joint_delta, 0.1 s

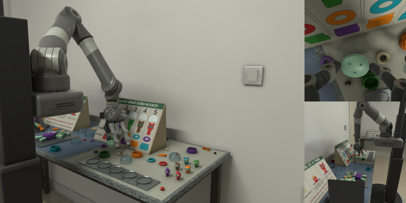R joints -52 52 -46 139 81 40 20, 388 37 56, 0 0 -100, -22 -98 0, 63, tips 0 -44 176, 30 111 167, 0 42 178, -30 111 167. Torso joints 855. Base. Camera -376 -929 441, 73 67 -15, 67 -74 1

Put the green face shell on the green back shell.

R493498495500492503509485t500504499i500500500m500495499r500500500 B500500500
